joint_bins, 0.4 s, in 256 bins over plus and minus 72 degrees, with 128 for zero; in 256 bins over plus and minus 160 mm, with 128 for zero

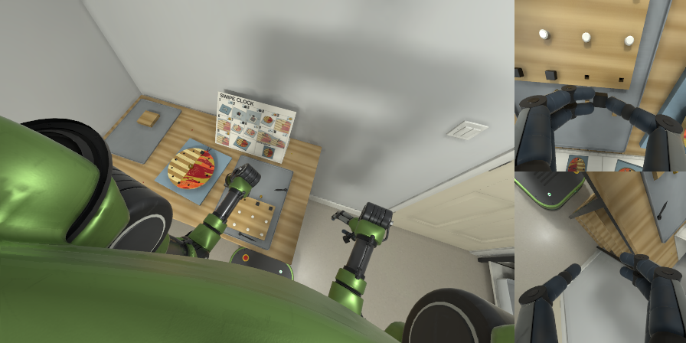R joints 11 -14 110 -14 -102 -69, 385 -253 978, 24 35 -91, 52 74 42, 56, tips 0 -37 145, 12 36 147, -12 36 147. L joints -10 -10 98 -37 -94 -82, 389 225 932, 0 -4 -100, 3 100 -4, 13, tips 0 15 128, 12 -15 130, -12 -15 131. Torso joints 842. Base. Camera 92 21 1828, 43 16 -89, 34 -94 0

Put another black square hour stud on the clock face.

128 128 128 128 128 128 113 128 128 128 128 128 128 128 128 128 159 133 125 127 151 97 0 128 128 128 128 128 128 128 128 128 128 128 128 128
